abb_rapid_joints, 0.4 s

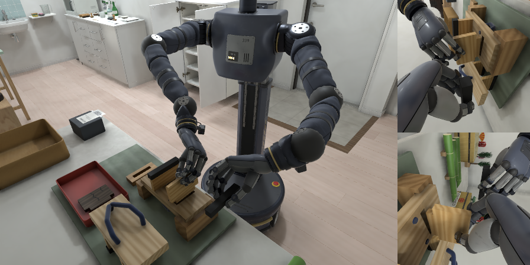R joints 94 3 -117 66 31 -22 24, 730 94 162, 78 -10 -62, 19 98 8, 8, tips 15 36 124, 22 59 126, 4 60 126, -11 46 114, -28 75 109. L joints 66 30 -40 46 -78 67 50, 762 237 190, 77 -23 -60, 28 96 0, 16, tips 15 -31 125, 21 -62 125, 4 -62 125, -12 -74 122, -28 -75 109. Torso joints 687. Base. Camera 1143 418 661, -70 -44 -55, -50 86 -5
T_ROB_R: MoveAbsJ [94.1,3.5,-117.3,66.2,30.6,-22.1,24.1], vmax, fine, tool0;
T_ROB_R: g_MoveTo 8.4;
T_ROB_R: Set_thumb [15.1,36.1,123.7];
T_ROB_R: Set_index [22.3,59.5,125.6];
T_ROB_R: Set_middle [3.6,59.6,125.6];
T_ROB_R: Set_ring [-11.3,45.8,114.4];
T_ROB_R: Set_little [-27.5,75.3,109.4];
T_ROB_L: MoveAbsJ [66.0,30.0,-40.0,46.0,-78.3,66.8,50.5], vmax, fine, tool0;
T_ROB_L: g_MoveTo 15.8;
T_ROB_L: Set_thumb [15.4,-31.0,124.8];
T_ROB_L: Set_index [21.2,-61.6,125.3];
T_ROB_L: Set_middle [4.0,-62.0,125.3];
T_ROB_L: Set_ring [-12.4,-73.5,121.7];
T_ROB_L: Set_little [-27.6,-75.3,109.4];
Set_torso [687.1];
Set_base [0.0,0.0,0.0];

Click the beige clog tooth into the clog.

T_ROB_R: MoveAbsJ [91.5,4.4,-115.2,65.9,25.6,-21.6,24.6], vmax, fine, tool0;
T_ROB_R: g_MoveTo 0.0;
T_ROB_R: Set_thumb [14.8,43.1,121.6];
T_ROB_R: Set_index [22.0,56.1,124.7];
T_ROB_R: Set_middle [3.7,57.3,124.8];
T_ROB_R: Set_ring [-11.3,45.7,114.3];
T_ROB_R: Set_little [-27.5,74.8,109.4];
T_ROB_L: MoveAbsJ [66.0,30.0,-40.1,46.1,-78.3,66.7,50.6], vmax, fine, tool0;
T_ROB_L: g_MoveTo 0.7;
T_ROB_L: Set_thumb [15.1,-35.1,124.1];
T_ROB_L: Set_index [21.0,-59.1,124.6];
T_ROB_L: Set_middle [4.1,-60.3,124.5];
T_ROB_L: Set_ring [-12.5,-73.4,121.7];
T_ROB_L: Set_little [-27.5,-75.1,109.4];
Set_base [0.1,0.0,0.0];
